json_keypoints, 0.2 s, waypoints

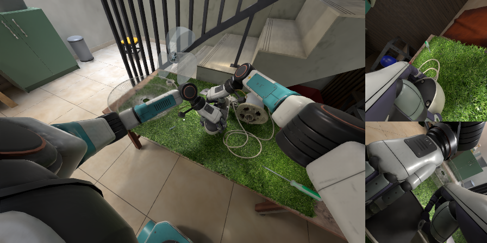R 652 165 97, 17 1 -98, -38 92 -5, 0, tips 19 39 103, 20 53 102, 7 34 78, -8 29 71, -17 31 63. L 552 116 67, 18 -15 -97, -5 98 -17, 80, tips 14 -1 122, 21 -95 122, 3 -97 123, -13 -104 119, -28 -93 102. Camera 175 42 544, 53 35 -77, 55 -84 0
{"right": {"points": [631.2, 163.6, 215.3, 655.9, 156.0, 97.7, 648.3, 174.5, 96.7], "thumb": [18.8, 39.0, 102.9], "index": [20.1, 53.4, 102.1], "middle": [6.8, 33.8, 78.5], "ring": [-8.0, 29.4, 71.0], "little": [-17.2, 31.3, 63.3]}, "left": {"points": [529.9, 134.3, 183.8, 549.3, 165.3, 59.0, 554.8, 66.5, 75.7], "thumb": [14.2, -0.6, 122.1], "index": [21.0, -94.7, 121.6], "middle": [2.9, -97.4, 123.3], "ring": [-13.0, -103.9, 118.9], "little": [-28.1, -92.6, 102.5]}}

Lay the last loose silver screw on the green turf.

{"right": {"points": [630.6, 163.3, 215.7, 655.5, 155.4, 98.1, 647.8, 174.2, 97.0], "thumb": [17.7, 41.7, 101.6], "index": [20.1, 50.4, 100.7], "middle": [6.8, 33.8, 78.4], "ring": [-8.2, 29.3, 69.8], "little": [-16.4, 31.5, 63.7]}, "left": {"points": [530.0, 134.4, 183.1, 549.7, 158.0, 59.4, 554.7, 73.8, 73.8], "thumb": [15.3, -22.0, 121.3], "index": [20.2, -89.9, 122.5], "middle": [2.4, -91.5, 123.5], "ring": [-11.7, -94.8, 121.3], "little": [-28.1, -93.5, 102.6]}}
